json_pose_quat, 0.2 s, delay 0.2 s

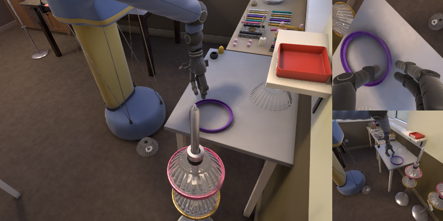R 768 -255 809, 21 -17 -96, -70 66 -27, 32, tips 0 -28 177, 15 26 178, -15 26 178. Base. Camera 1082 -972 1500, -42 56 -71, 85 51 -10
{"arm": {"position": [0.768, -0.255, 0.809], "rotation": [0.065, -0.392, 0.910, -0.122], "gripper": 0.032, "thumb": [0.000, -0.028, 0.177], "index": [0.015, 0.026, 0.178], "middle": [-0.015, 0.026, 0.178]}, "base": [0.000, 0.000, 0.000]}

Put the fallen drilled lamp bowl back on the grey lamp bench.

{"arm": {"position": [0.699, -0.272, 0.818], "rotation": [0.049, -0.456, 0.885, -0.079], "gripper": 0.050, "thumb": [0.000, -0.037, 0.177], "index": [0.015, 0.036, 0.178], "middle": [-0.015, 0.036, 0.178]}}
